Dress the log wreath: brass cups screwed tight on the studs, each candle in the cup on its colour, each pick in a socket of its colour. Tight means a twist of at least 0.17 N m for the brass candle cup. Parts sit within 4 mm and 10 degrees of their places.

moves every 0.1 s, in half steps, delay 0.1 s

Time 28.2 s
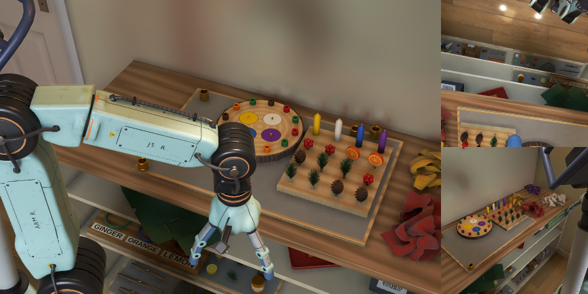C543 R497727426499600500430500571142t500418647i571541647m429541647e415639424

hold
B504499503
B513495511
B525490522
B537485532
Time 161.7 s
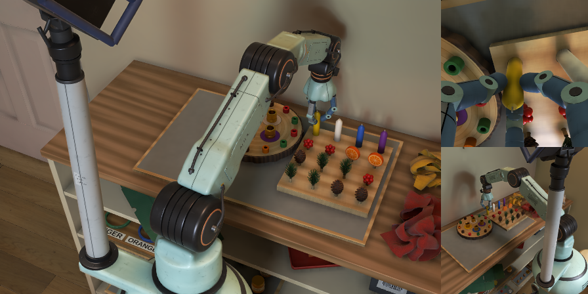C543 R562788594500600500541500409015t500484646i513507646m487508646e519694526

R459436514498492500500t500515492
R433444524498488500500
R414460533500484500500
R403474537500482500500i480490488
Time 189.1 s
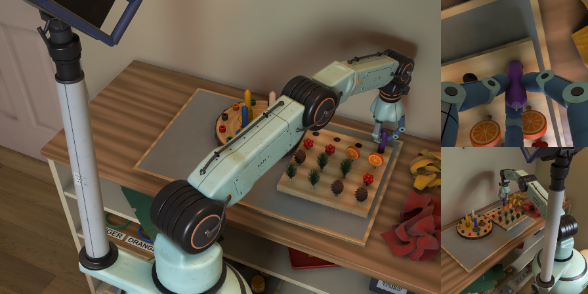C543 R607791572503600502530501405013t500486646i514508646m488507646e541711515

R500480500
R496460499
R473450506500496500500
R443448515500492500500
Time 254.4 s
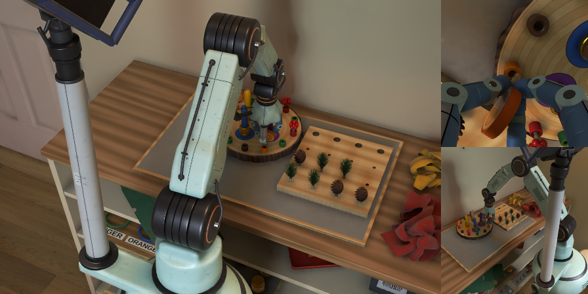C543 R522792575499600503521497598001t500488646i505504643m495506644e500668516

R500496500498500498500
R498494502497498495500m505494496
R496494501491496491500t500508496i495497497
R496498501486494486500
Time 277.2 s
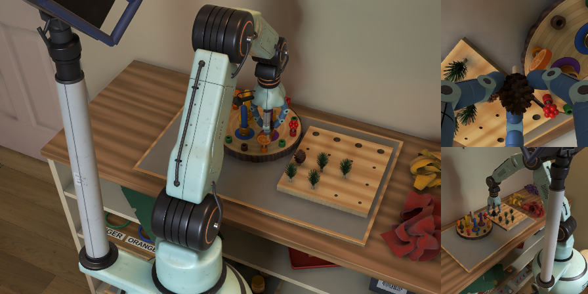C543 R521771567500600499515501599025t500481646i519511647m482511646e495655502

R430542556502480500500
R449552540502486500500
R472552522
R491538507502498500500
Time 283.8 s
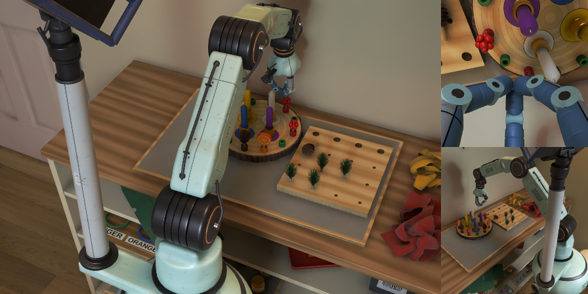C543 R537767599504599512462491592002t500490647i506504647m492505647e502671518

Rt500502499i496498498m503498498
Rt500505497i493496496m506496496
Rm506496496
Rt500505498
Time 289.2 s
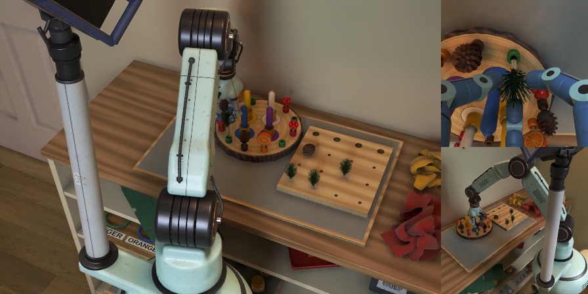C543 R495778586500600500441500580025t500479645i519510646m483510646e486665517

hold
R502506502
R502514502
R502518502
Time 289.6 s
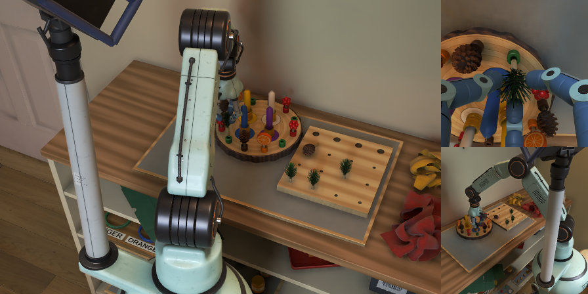C543 R495779586500600500441500580025t500479645i519510646m483510646e486665517

R502518500
R502518500
R504520501
R502520502
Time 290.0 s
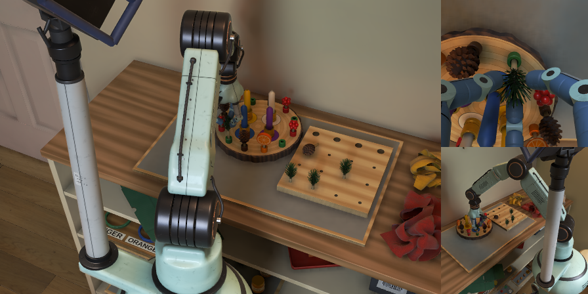C543 R495783587500600500441500580025t500479645i519510645m483510646e486667519

R500520502
R500514500
hold
hold
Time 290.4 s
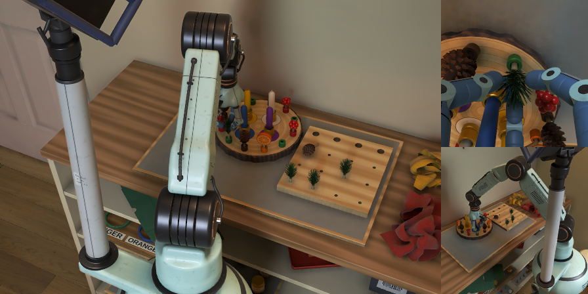C543 R496786587500600500441500580025t500479645i519510645m483510645e487668520

hold
R500502500t500504499i495498498m504497498
R500500500t500501500i499500500m501500500
R500500500t500498500i502501500m498501500
R500496500t500496500i504502500m497502500
R500474500504500499500t500493500i505503500m493504500
R500452498508500499500i505503501m493504501
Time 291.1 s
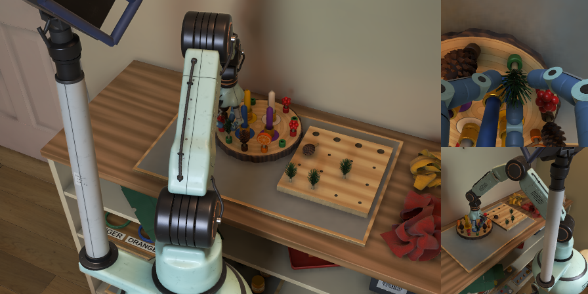C543 R496786587500600500441500580029t500477646i520511646m482511646e487668520

R501442496514508500500t500496501
R505444497518520501500
R511448496520530503500i501501500
R515458492521536505500
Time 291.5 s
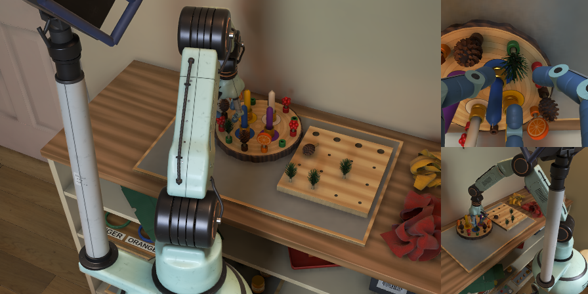C543 R496774587501600510446492584042t500470646i525514647m475515646e486660511

R524468490521540507500
R530474487519542507500
R535480485517542507500
R537486484517542507500
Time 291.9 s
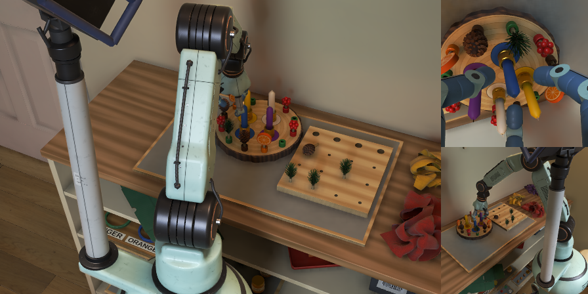C543 R501767585501597525474476594043t500470647i526515646m474515646e487653501

R539492484517542509500
R539496484517542509500
R539500484517542509500
R539500484517544509500
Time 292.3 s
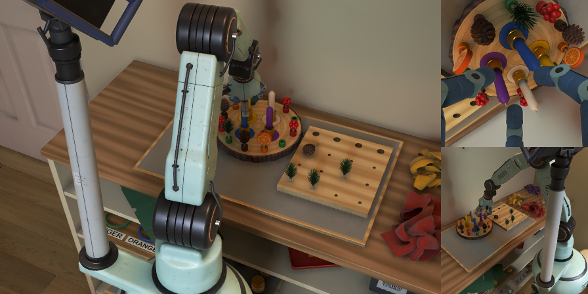C543 R508765582505594535502465594043t500470647i526515646m474515646e488650495

R541500482517544509500
R539500484517542509500
R541500484517542509500
R541500482519542509500
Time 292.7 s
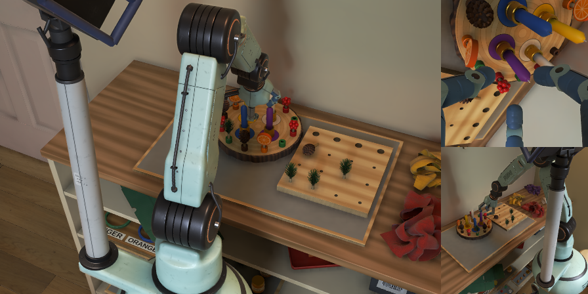C543 R517764579511589544534455582043t500470647i526515646m474515646e489648491

R541500482519542509500
R541502482519540509500
R543502483519540509500
R541504482521540509500
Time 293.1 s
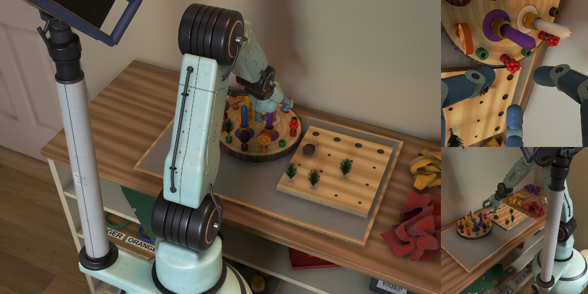C543 R526764575521583551561448560043t500470647i526515646m474515646e490648489

R543506483521540509500
R543510483521540509500
R543514485521540507500
R541522484521540509500
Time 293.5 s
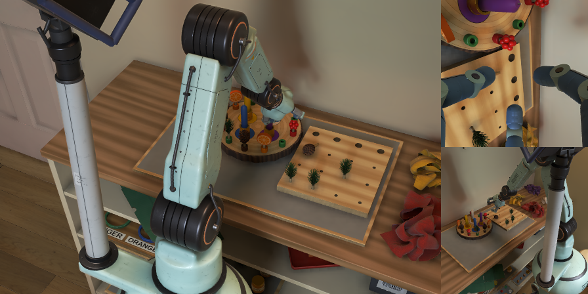C543 R537765572533576556581446525043t500470647i526515646m474515646e492648490

R539528486521540509500
R534538489521540509500
R528548492520540511500
R521554495520538511500
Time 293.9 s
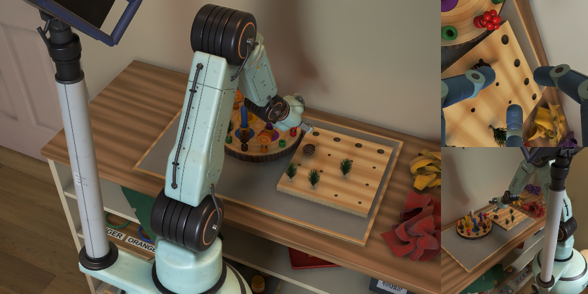C543 R545770569543571556587450495043t500470647i526515646m474515646e496652495

R512562500521534509500
R506566503517528509500
R504560503507516505500
R502548502497506504500
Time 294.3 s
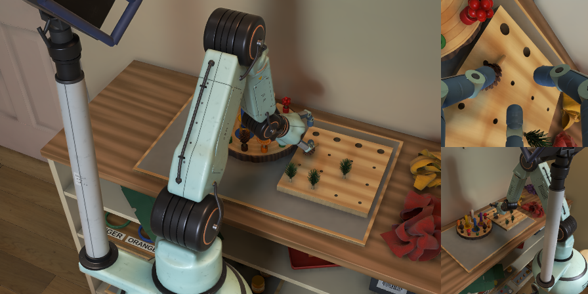C543 R549782568553566553585461465043t500470647i526515646m474515646e501661507

R500528500
hold
R500500500
hold
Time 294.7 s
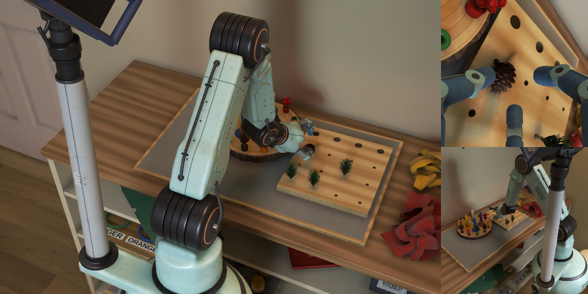C543 R549791568554567551584463460043t500470647i526515646m474515646e503666512

R500502500
R505512505500498500500
R511524508500496500500
R513530510500494500500
R513528510500494500500
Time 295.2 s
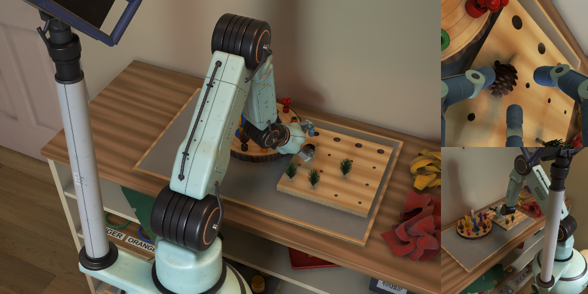C543 R551793569553568551585463462043t500470647i526515646m474515646e505668514

R513528510500496500500
R511526508500496500500
R507516505
hold
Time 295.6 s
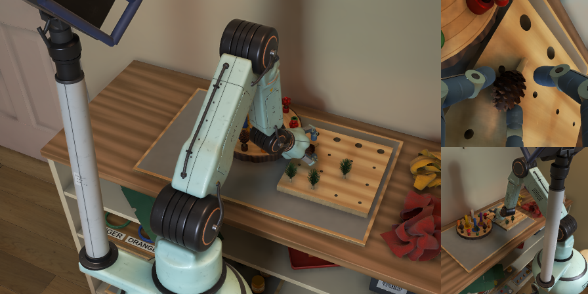C543 R553800572551568553586463465043t500470647i526515646m474515646e509674517

Rt500499500
hold
R500502500t500504500i496498500m504498500
R500504500
R500506500t500504500i496498500m504498500
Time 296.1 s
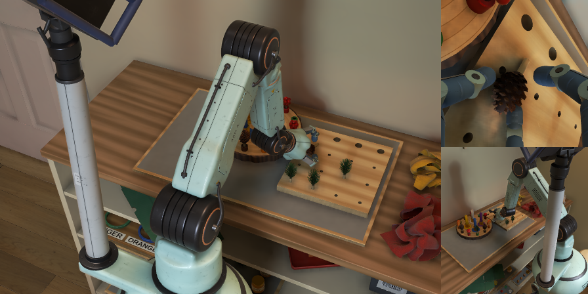C543 R553800572551568554586463465043t500471646i526515646m474515646e509674517

Rt500504500i496498500m504497500
R502506500t500504500i496498500m504497500
Rt500504500i496498500m504497500
Rt500504500i496498500m504498500
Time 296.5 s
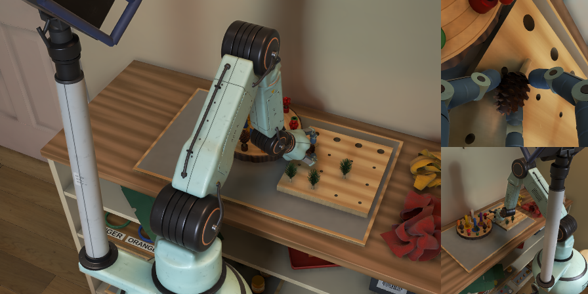C543 R553801572550568554586463465030t500477646i520512647m480512647e510675518

Rt500499501i500499500m501500500
R502500500t500504498i494496497m506496497
R502490500t500508496i488493494m512493494
R502476500t500512495i485492492m515491492
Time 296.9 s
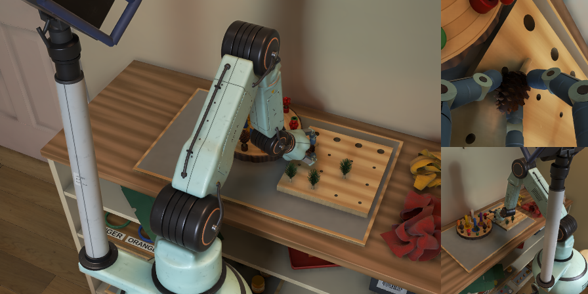C543 R553801572550568554586463465028t500478647i519511647m481511647e509675518

R500460500t500507497i490495495m510494495
R500452498i491495496
R500444498
R500440500
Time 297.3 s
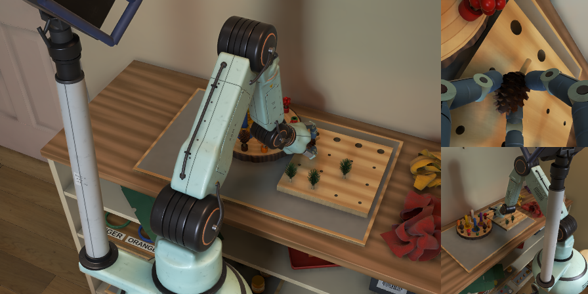C543 R553793572551568554586463465026t500478646i518510646m482510646e507669513

R500448502
R500462500
R500480500
hold
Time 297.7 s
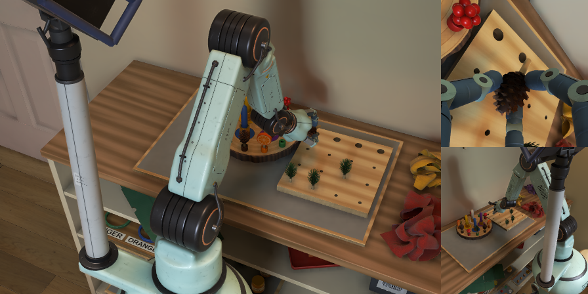C543 R553783572551568554586463465026t500478646i518510646m482510646e503661506

R500500500
hold
R500498500500498498500
R501482504495488493500
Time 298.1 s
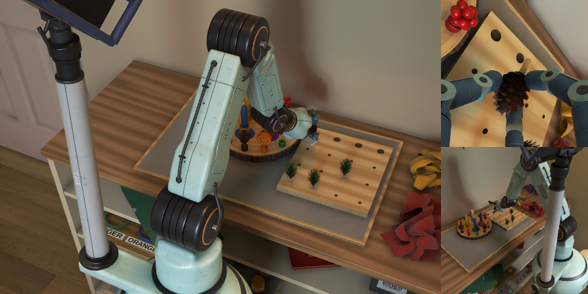C543 R553781572551567554586463465026t500478646i518510646m482510646e503660506

R505466509488478486500
R504458513483468479500
R501458516479462476500
R500460522477460476500t500508497i490495496m510493495
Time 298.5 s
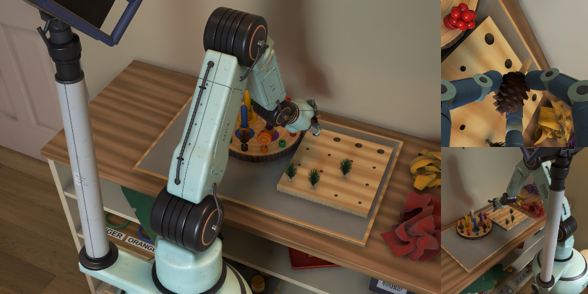C543 R554774574548567557585450486026t500478646i518510646m482510646e501657502

R496466526477460476500t500509496i489494495m511492494
R491472529479460476500t500511496i487494494m513491494
R491476533479460476500t500509496i489494495m512493494
R488480537480460474500t500507497i492496496m509494495
